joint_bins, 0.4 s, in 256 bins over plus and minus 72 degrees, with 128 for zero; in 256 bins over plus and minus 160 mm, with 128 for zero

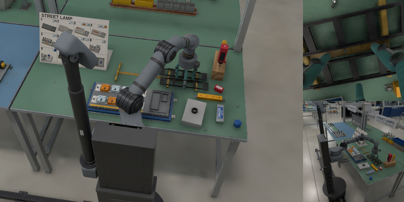R joints -15 46 56 62 -21 73 98, 622 -212 28, 0 -1 -100, 51 -86 1, 95. Torso joints 688. Base. Camera -783 -157 1453, 65 6 -76, 14 -99 3

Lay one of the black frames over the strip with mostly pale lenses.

128 128 128 128 128 128 128 151 128 128 128 128
